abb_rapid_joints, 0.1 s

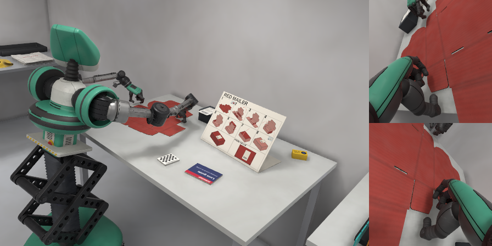R joints 83 27 -64 42 104 -64 -75, 709 -178 12, 19 6 -98, 27 96 11, 29, tips 16 17 107, 16 78 108, 6 44 74, -10 40 66, -21 39 60. L joints 82 31 -62 47 104 -66 -74, 698 194 19, 18 -6 -98, -26 96 -11, 29, tips 16 -17 107, 16 -77 107, 6 -44 74, -10 -40 66, -21 -39 60. Torso joints 177. Base. Camera -775 -1327 858, 73 55 -42, 62 -78 6
T_ROB_R: MoveAbsJ [83.5,27.3,-63.9,42.2,104.1,-63.9,-75.1], vmax, fine, tool0;
T_ROB_R: g_MoveTo 28.9;
T_ROB_R: Set_thumb [16.2,16.7,107.0];
T_ROB_R: Set_index [16.2,77.6,107.7];
T_ROB_R: Set_middle [6.2,43.7,74.3];
T_ROB_R: Set_ring [-9.9,40.3,66.2];
T_ROB_R: Set_little [-21.4,38.8,59.6];
T_ROB_L: MoveAbsJ [82.4,31.0,-62.3,46.6,103.8,-65.7,-74.4], vmax, fine, tool0;
T_ROB_L: g_MoveTo 28.6;
T_ROB_L: Set_thumb [16.1,-16.7,106.7];
T_ROB_L: Set_index [16.4,-77.0,107.4];
T_ROB_L: Set_middle [6.3,-43.6,74.1];
T_ROB_L: Set_ring [-9.7,-40.5,66.1];
T_ROB_L: Set_little [-21.3,-38.8,59.6];
Set_torso [176.9];
Set_base [0.0,0.0,0.0];

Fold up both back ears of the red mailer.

T_ROB_R: MoveAbsJ [83.1,26.9,-63.7,41.4,104.1,-63.7,-75.8], vmax, fine, tool0;
T_ROB_R: g_MoveTo 29.1;
T_ROB_R: Set_thumb [15.9,15.9,107.3];
T_ROB_R: Set_index [16.3,77.1,107.4];
T_ROB_R: Set_middle [6.5,43.7,74.5];
T_ROB_R: Set_ring [-10.2,40.4,66.4];
T_ROB_R: Set_little [-21.1,38.8,59.7];
T_ROB_L: MoveAbsJ [81.9,30.9,-62.1,46.4,103.7,-65.4,-74.9], vmax, fine, tool0;
T_ROB_L: g_MoveTo 28.3;
T_ROB_L: Set_thumb [16.0,-16.6,106.4];
T_ROB_L: Set_index [16.4,-77.1,107.5];
T_ROB_L: Set_middle [6.3,-43.6,74.2];
T_ROB_L: Set_little [-21.1,-38.8,59.7];
Set_base [0.2,0.1,0.0];
